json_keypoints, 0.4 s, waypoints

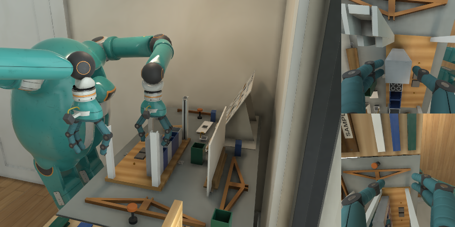R 319 -350 208, 0 0 -100, -100 -1 0, 57, tips 0 -37 145, 12 37 146, -12 37 146. L 413 -113 141, -1 -2 -100, -100 -1 1, 61, tips 0 40 145, 12 -38 147, -12 -39 147. Base. Camera 759 -970 584, -29 89 -35, 95 31 -1
{"right": {"points": [318.3, -350.3, 327.9, 357.2, -349.9, 208.0, 280.3, -350.3, 207.7], "thumb": [0.0, -37.2, 145.0], "index": [11.5, 36.8, 146.1], "middle": [-11.5, 36.8, 146.1]}, "left": {"points": [414.1, -110.8, 260.5, 372.6, -113.6, 140.8, 453.8, -112.7, 140.2], "thumb": [0.0, 39.8, 145.2], "index": [11.5, -38.4, 146.5], "middle": [-11.5, -38.5, 146.5]}, "base": [0.0, 0.0, 0.000]}

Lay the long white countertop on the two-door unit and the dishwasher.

{"right": {"points": [318.4, -350.2, 327.8, 357.4, -349.9, 207.9, 280.1, -350.3, 207.7], "thumb": [0.0, -36.7, 145.0], "index": [11.5, 36.4, 146.1], "middle": [-11.5, 36.4, 146.1]}, "left": {"points": [416.8, -94.7, 301.1, 375.5, -101.6, 181.4, 456.8, -92.8, 180.8], "thumb": [0.0, 40.3, 145.2], "index": [11.5, -39.2, 146.6], "middle": [-11.5, -39.4, 146.6]}, "base": [0.1, 0.2, 0.000]}
